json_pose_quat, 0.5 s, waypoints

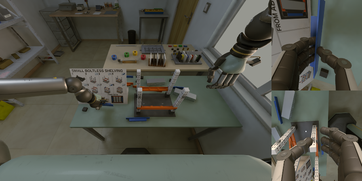R 431 -366 1119, -1 -1 -100, -100 -2 1, 16, tips 0 -18 144, 23 16 146, 0 16 146, -23 16 147. L 486 266 822, 32 -3 -95, -94 8 -32, 0, tips 0 8 144, 23 -7 146, 0 -7 147, -23 -6 147. Base. Head 0 52. Camera 130 0 1442, 62 0 -79, 0 -100 0
{"right": {"position": [0.431, -0.366, 1.119], "rotation": [0.005, 0.715, -0.700, 0.000], "gripper": 0.016, "thumb": [0.000, -0.018, 0.144], "index": [0.023, 0.016, 0.146], "middle": [0.000, 0.016, 0.146], "ring": [-0.023, 0.016, 0.147]}, "left": {"position": [0.486, 0.266, 0.822], "rotation": [0.110, -0.668, 0.726, -0.120], "gripper": 0.000, "thumb": [0.000, 0.008, 0.144], "index": [0.023, -0.007, 0.146], "middle": [0.000, -0.007, 0.147], "ring": [-0.023, -0.006, 0.147]}, "base": [0.000, 0.000, 0.000], "head": [-0.001, 0.901]}

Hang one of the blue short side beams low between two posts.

{"right": {"position": [0.431, -0.366, 1.120], "thumb": [0.000, -0.017, 0.144], "middle": [0.000, 0.017, 0.146], "ring": [-0.023, 0.017, 0.146]}, "left": {"position": [0.478, 0.156, 0.887], "rotation": [0.075, -0.438, 0.883, -0.148], "thumb": [0.000, -0.024, 0.122], "index": [0.023, 0.011, 0.136], "middle": [0.000, 0.014, 0.136], "ring": [-0.023, 0.015, 0.136]}}
